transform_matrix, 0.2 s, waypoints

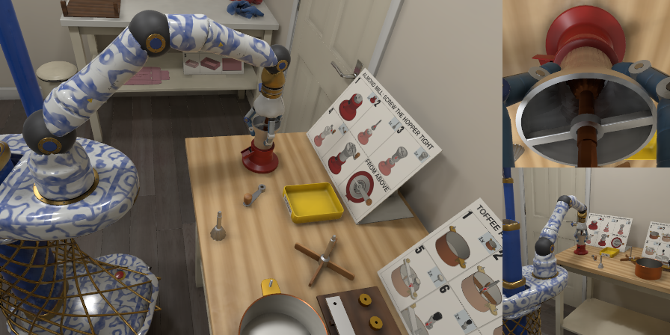R 580 226 110, 1 0 -100, 97 -25 1, 50, tips 0 -34 146, 29 17 146, -28 14 146. Base. Camera 504 -674 788, 4 74 -67, 99 4 11
matrix: 0.253 0.967 0.007 0.580 0.968 -0.253 0.004 0.226 0.006 0.006 -1.000 0.110; gripper: 0.050; thumb: 0.000 -0.034 0.146; index: 0.029 0.017 0.146; middle: -0.028 0.014 0.146
base: 0.000 0.000 0.000

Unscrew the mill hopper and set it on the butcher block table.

matrix: -0.214 0.977 0.004 0.580 0.977 0.214 0.007 0.226 0.006 0.006 -1.000 0.111; gripper: 0.035; thumb: 0.000 -0.006 0.133; index: -0.008 -0.008 0.122; middle: 0.013 0.001 0.123
